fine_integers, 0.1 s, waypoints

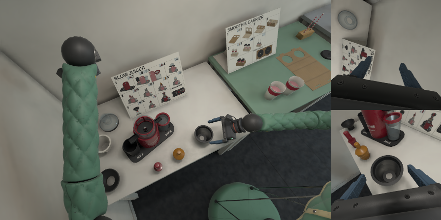R 579 -9 112, 50 60 -63, 77 -64 1, 110. L 1026 315 490, 63 -8 -77, 76 -15 64, 74. Base. Camera 454 346 972, 40 -25 -88, -61 -79 -5
57896,-878,11169,-23051,-10836,-11073,10991,102604,31549,48975,19670,16423,6254,7418,0,0,0

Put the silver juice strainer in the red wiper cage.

59762,1422,8840,-23048,-10832,-11076,10991,102595,31545,48979,19720,16366,6255,7418,29,6,4
